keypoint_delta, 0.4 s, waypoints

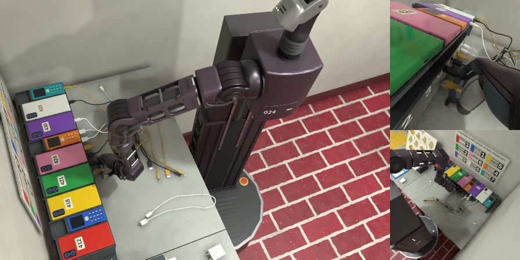R -169 1429 690, -40 90 -14, -40 -3 91, 6, tips 15 26 90, 15 50 92, 6 38 53, -9 36 47, -18 35 43. Base. Camera 1450, 11 84 53, 99 -12 0

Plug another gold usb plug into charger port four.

R493500496497499507502500497t500504498i501496498m500500500r500499500l501499501 B500500500
